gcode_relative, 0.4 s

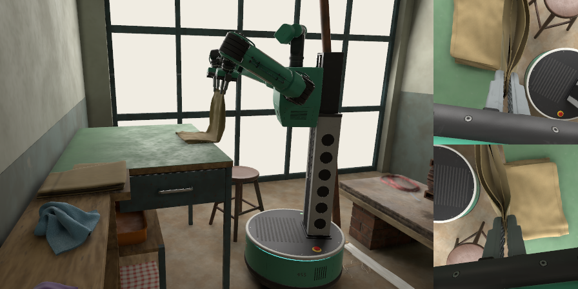R 481 -108 1080, 1 36 -93, 95 30 12, 6. L 435 23 1080, 21 -29 -93, -95 -29 -12, 7. Base. Camera 348 1745 1225, 7 -97 -25, -100 -7 1

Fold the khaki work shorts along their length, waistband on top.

T1 G91 G1 X44.8 Y17.1 Z-2.5 A-1.0 B3.3 C0.8 S6.0
T2 G91 G1 X42.3 Y15.8 Z-1.1 A-1.3 B3.4 C0.9 S7.4
